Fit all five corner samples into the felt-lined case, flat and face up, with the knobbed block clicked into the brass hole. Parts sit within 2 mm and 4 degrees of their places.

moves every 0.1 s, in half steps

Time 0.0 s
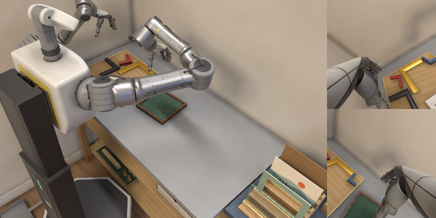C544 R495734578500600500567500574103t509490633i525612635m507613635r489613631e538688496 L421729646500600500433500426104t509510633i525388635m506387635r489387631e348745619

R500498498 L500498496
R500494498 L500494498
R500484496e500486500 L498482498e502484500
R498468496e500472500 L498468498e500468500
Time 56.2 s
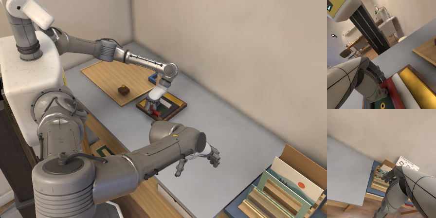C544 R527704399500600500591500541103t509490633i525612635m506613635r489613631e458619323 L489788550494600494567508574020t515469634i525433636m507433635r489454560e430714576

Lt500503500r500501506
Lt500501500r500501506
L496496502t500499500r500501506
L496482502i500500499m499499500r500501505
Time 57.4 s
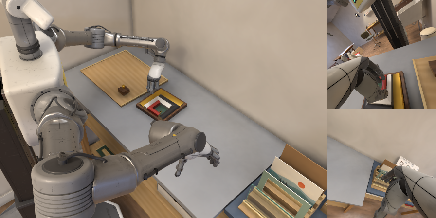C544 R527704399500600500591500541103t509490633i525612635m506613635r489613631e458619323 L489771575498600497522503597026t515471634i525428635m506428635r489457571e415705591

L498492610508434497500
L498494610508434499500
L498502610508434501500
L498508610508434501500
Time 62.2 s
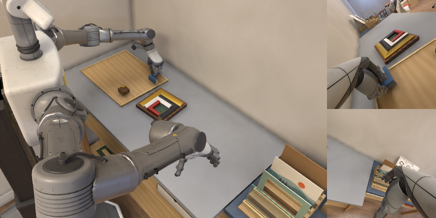C544 R527704399500600500591500541103t509490633i525612635m506613635r489613631e458619323 L489783623494600506430491571009t517462634i526437635m507437635r489457565e409705593

L502438476500516498500t502480492r500499497
L509436447498534498500t502480493r500499497
L513444425498548500500t502480493
L516456413498556500500t502480493r500499498
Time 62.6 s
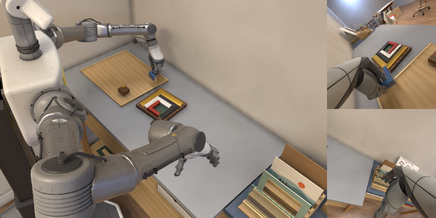C544 R526704399500600500591500541103t509490633i525612635m506613635r489613631e458619323 L491771612497600508451491587009t516462634i526437635m507437635r489456562e406701596

L519470409498560502500t502480493m499512495
L519480409498562502500t502480493r500499499
L521484410498562502500t502480493i498509497r500498499
L519490409496560500500t502480493
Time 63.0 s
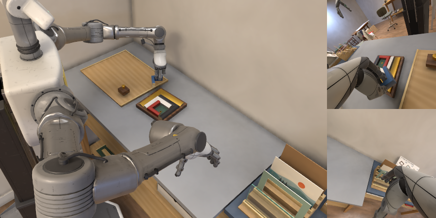C544 R527704399500600500591500541103t509490633i525612635m506613635r489613631e458619323 L496767593500600508492492599009t516462634i526437635m507437636r489454560e414700594

L519494409496560500500t502480493m498512494
L517498409498560502500t502480493
L519502409500560502500t502480493m499512494e568500462
L519508409498560502500t502480493e566498458
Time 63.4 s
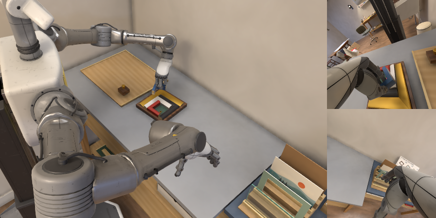C544 R527704399500600500591500541103t509490633i525612635m506613635r489613631e458619323 L500768574503600507535493593009t516462634i525437635m506438635r489453560e425701588

L516514413498558502500t502480493e565506452
L515520421498554502500t502480493
L512526439500542500500t502480493
L506530458500528500500t502480493
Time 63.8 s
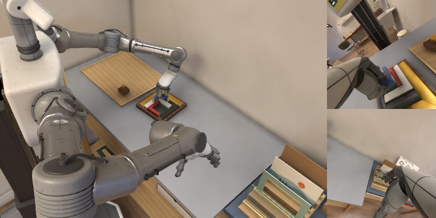C544 R527704399500600500591500541103t509490633i525612635m506613635r489613631e458619323 L504772561504600504563494578009t516462634i525437635m507438635r489453560e436703579

L500528478500516500500t502480493
L499520492t502480493
L498512500t502480493
L496506502t502480493
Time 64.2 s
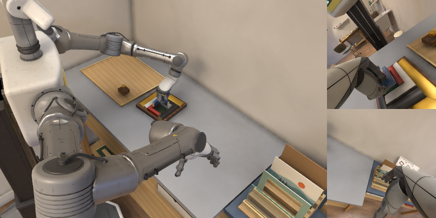C544 R527704399500600500591500541103t509490633i525612635m506613635r489613631e458619323 L505777558504600504568494573009t516462634i525437635m507438635r489453560e439705575

Lt502481493
Lt502481493
Lt502481493
L498498502t501481493
Lt501481493
L498500502500502498500t501481493m499512494
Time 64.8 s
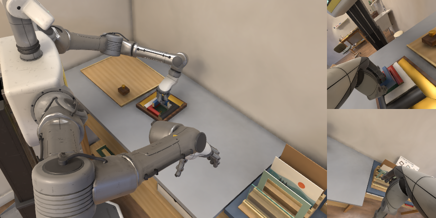C544 R527704399500600500591500541103t509490633i525612635m506613635r489613631e457619323 L504777558504600504568494573009t516462634i525437635m507438635r489453560e439705575

L498506502500504498500t501481493
L498510502500504498500t501481493
L498512500t501481493
L498514500t501481493
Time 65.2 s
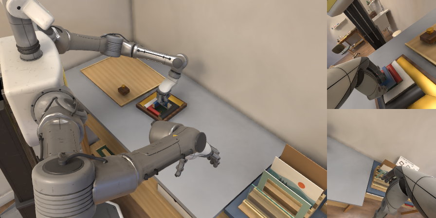C544 R527704399500600500591500541103t509490633i525612635m506613635r489613631e458619323 L505780558505600504570493571009t516462634i525437635m506438635r489453560e439706574

L496514500t501481493
L496514500t501481493
L496514500t501481493
L498514500t501481493
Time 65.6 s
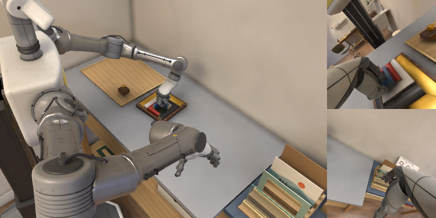C544 R527704399500600500591500541103t509490633i525612635m506613635r489613631e458619323 L505783558505600504570493571009t516462634i525437635m506438635r489453560e440707573

L498514502t501481493
L498512500t501481493
L496510498t501480493
L496504500t501480493
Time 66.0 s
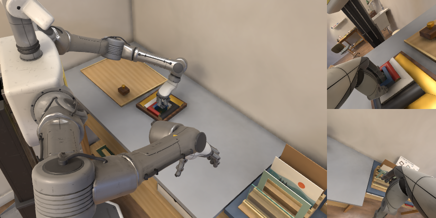C544 R527704399500600500591500541103t509490633i525612635m506613635r489613631e458619323 L505785558505600504570493571009t516462634i525437635m506438635r489453560e440708571

Lt501481493
L498498500t501481493m500512494
Lt501481493
Lt501481493
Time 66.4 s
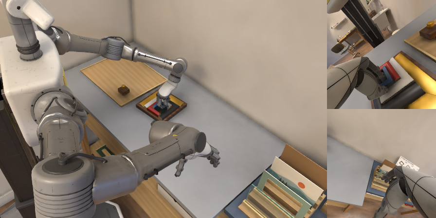C544 R527704399500600500591500541103t509490633i525612635m506613635r489613631e458619323 L505786558505600504570493571009t516463634i525437635m507438635r489453560e440709571

Lt500490497i499504498m499506497
Lt500499500i500499500m499500500
Lt500501500
Li500499500m500499500
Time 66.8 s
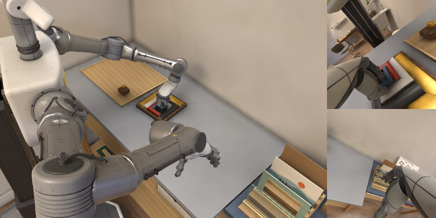C544 R527704399500600500591500541103t509490633i525612635m506613635r489613631e458619323 L505786558505600504570493571012t516464634i525436635m506437635r489453560e440709571

Lt500501500
Li500499500m500499500
Lt499505499i500496500m500495499
Lt499509499i500492500m500491499r500502505
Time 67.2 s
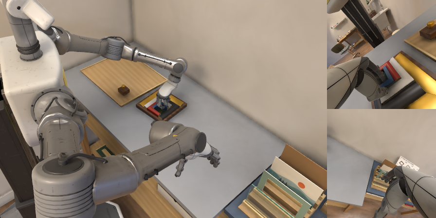C544 R527704399500600500591500541103t509490633i525612635m506613635r489613631e458619323 L505786558505600504570493571015t516465634i525434635m506434635r489453560e440709571

Lt498510499m500492500
Lt498509500i500495500r500501506
Lt499503501r500501506
Lt500498501r500501505
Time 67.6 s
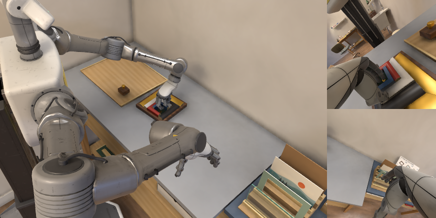C544 R527704399500600500591500541103t509490633i525612635m506613635r489613631e458619323 L505786558505600504570493571033t514476634i525426635m506427635r489455567e440709571

L496490500r500501504
L496476500t501497500
L492456503500498500500
L483436510500490500500
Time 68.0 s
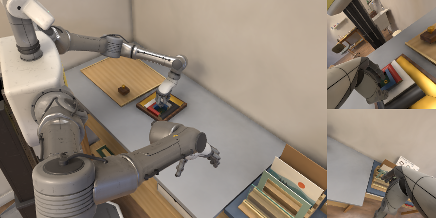C544 R527704399500600500591500541103t509490633i525612635m506613635r489613631e458619323 L504779558505600505569493572030t515472634i525426635m506427635r489456571e439707574

L462430523498472500500
L436436536496454502500e415484574
L417448546496440502500
L411462550496434504500
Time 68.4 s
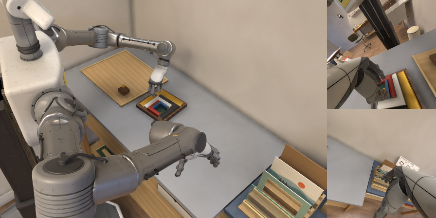C544 R527704399500600500591500542103t509490633i525612635m506613635r489613631e458619323 L491767565504600506540493591030t515472634i525426635m506427635r489456571e421704588

L409476550494432503500
L411484550494432501500
L411490550496432502500
L411496550496434500500
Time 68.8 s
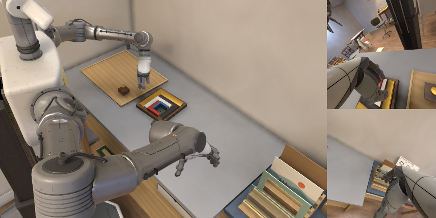C544 R527704399500600500591500541103t509490633i525612635m506613635r489613631e458619323 L475764574500600504499496600030t515472634i525426635m506427635r489456571e392702599

L411502550496434500500
L411508550494434499500
L415516546496436500500
L422524541496442498500e392464496
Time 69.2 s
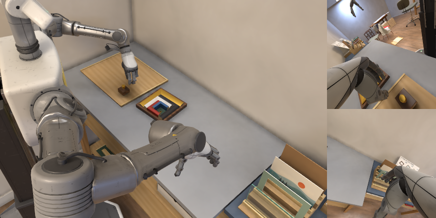C544 R526704399500600500591500541103t509490633i525612635m506613635r489613631e458619323 L455766585499600501449499586030t515472634i525426635m506427635r489456571e364696601

L439530532498456498500
L460536522498472498500
L479534510500484500500
L492522503
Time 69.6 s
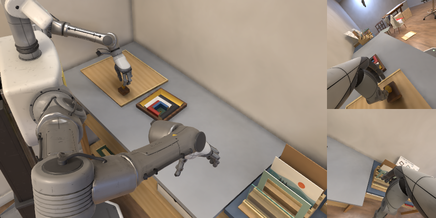C544 R527704399500600500591500541103t509490633i525612635m506613635r489613631e458619323 L448773588500600500434500575030t515472634i525426635m506427635r489456571e352693599

L498510500
L498502498
hold
hold
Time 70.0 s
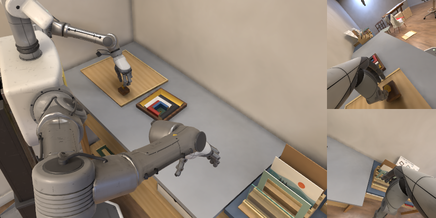C544 R527704399500600500591500541103t509490633i525612635m506613635r489613631e458619323 L448774589500600500433500574030t515472634i525426635m506427635r489456571e352694599

hold
L498510498
L498522498
L498526498
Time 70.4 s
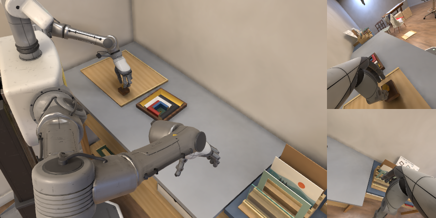C544 R527704399500600500591500541103t509490633i525612635m506613635r489613631e458619323 L448777588500600500433500575030t515472634i525426635m506427635r489456571e352696598

L498524500
L498518500
L498510500
hold
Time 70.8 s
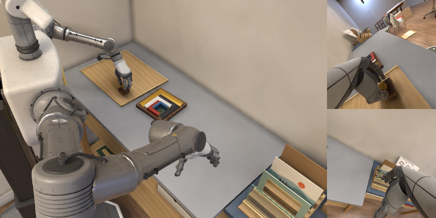C544 R527704399500600500591500541103t509490633i525612635m506613635r489613631e458619323 L448780589500600500433500574030t515472634i525426635m506427635r489456571e353698597

hold
L498498498
hold
Lt500499500i500501500m500501500
Lt501495500i500504500m500504500
hold
Lt501496500i500504500m500504500
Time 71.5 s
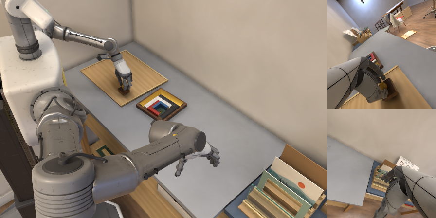C544 R527704399500600500591500541103t509490633i525612635m506613635r489613631e458619323 L448780588500600500433500575023t515469634i525429635m506430635r489456571e353698597

Lt501496500i500504500m500504500
Lt501496500i500504500m500504500
Lt501496500i500504500m500504500
Lt500501500i500504500m500505500
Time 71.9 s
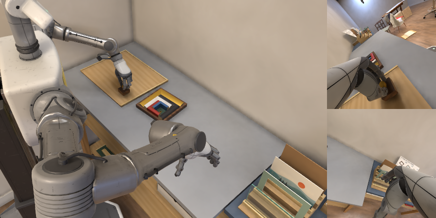C544 R527704399500600500591500541103t509490633i525612635m506613635r489613631e458619323 L448780588500600500433500575015t516465634i525434635m506434635r489456571e353698597

Lt500501500i500505500m501500500
Li500505500m500499500
Li500505500
Lt501493498i500501499m500504499r500500499
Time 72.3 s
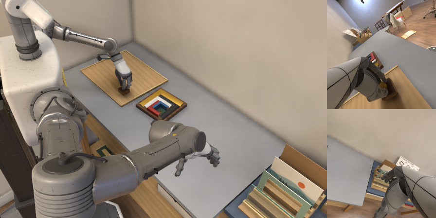C544 R527704399500600500591500541103t509490633i525612635m506613635r489613631e458619323 L448780588500600500433500575016t515468635i526438636m507434635r489456571e353698597

Lt501488497i499502498m500506498r500500497
Lt501491498m500504499
L498496500t501491498i499504499m500504499r500500497
L498488500t501490498i499505499m500505498r500500497
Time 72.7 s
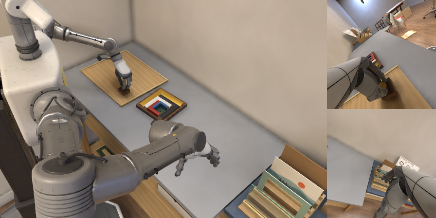C544 R527704399500600500591500541103t509490633i525612635m506613635r489613631e458619323 L448780588500600500433500575013t516465634i525437635m507436635r489456569e353698597

L498476498t501490497m500506497r500500497
L503458494t501490497i499505498r500500497
L511446489t501490497r500499497
L532442475498498498500t501488497i499506498r500499497
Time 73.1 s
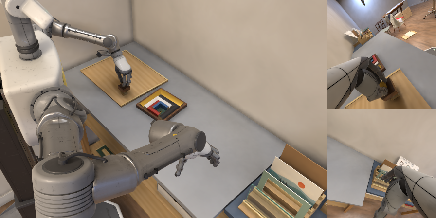C544 R527704399500600500591500541103t509490633i525612635m506613635r489613631e458619323 L449773588500600500433500574012t516465634i525438635m507436635r489456564e352694599

L556446459498496498500t501486496i499506498m499507497r500499497
L573456447t501485495i499507498m499508497
L580468441498496500500t501485495r500499498
L582480437498496498500t501485495
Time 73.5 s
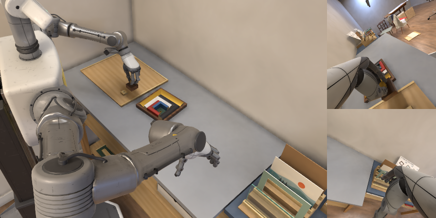C544 R527704399500600500591500541103t509490633i525612635m506613635r489613631e458619323 L463764578500600499431501573011t516464634i526438635m507436635r489455561e362697600

L582486437498496498500t501486495i498507497r500499499
L582492437500496498500t501486495
L582498439500494498500t501486495
L580506437t501485496
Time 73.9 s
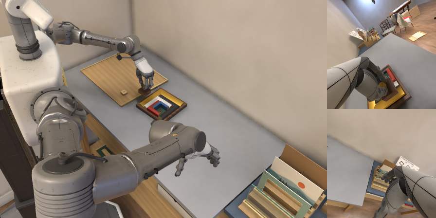C544 R527704399500600500591500541103t509490633i525612635m506613635r489613631e458619323 L481763565501600499429501570011t516465634i525439635m507436635r489454560e378706597

L580510439498496496500t501485496
L574518445498496496500t501485496
L561526453t501485496
L541532468500498498500t501485496
